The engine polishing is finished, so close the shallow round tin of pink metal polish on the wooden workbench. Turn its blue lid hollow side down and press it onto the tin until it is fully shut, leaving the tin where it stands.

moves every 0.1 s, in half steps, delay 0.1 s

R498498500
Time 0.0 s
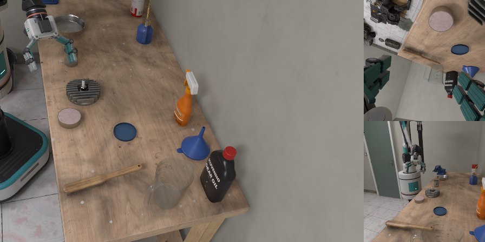C546 R436696475544567440578504562120e337573543

R514502497500502500500
R540510494500506498500
R569522490497508496500
R589532486497510496500
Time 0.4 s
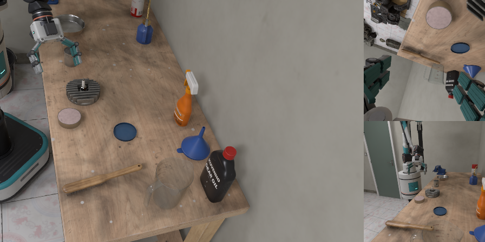C546 R442698474543566438580503559120e343574541

R597540487500512498500
R595544487500514498500
R591546488497512496500
R589550488497510496500
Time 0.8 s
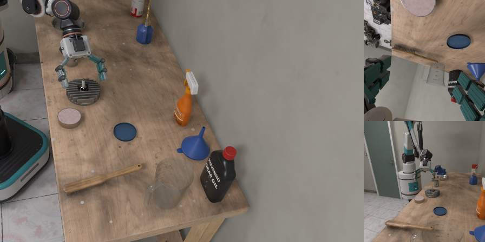C546 R464708471538564433586503551120e371580533

R587554487499512496500
R585558487499512496500
R585560489500510498500
R583562487500510498500
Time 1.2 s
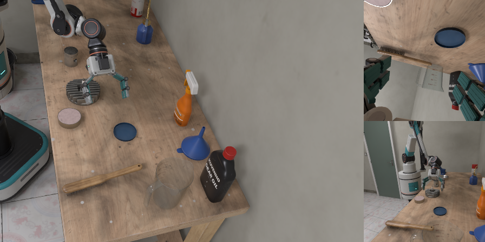C546 R485722468533562429590501543120e395594529

R567556491499508496500
R549542492497506496500
R527522494
R510506498
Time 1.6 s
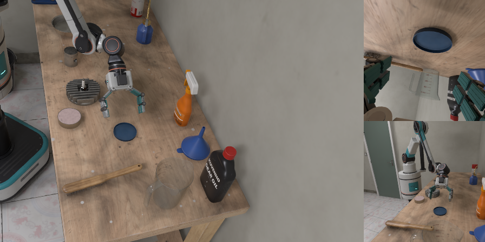C546 R499733466530560426593500537120e410608527

hold
hold
hold
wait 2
R495494497
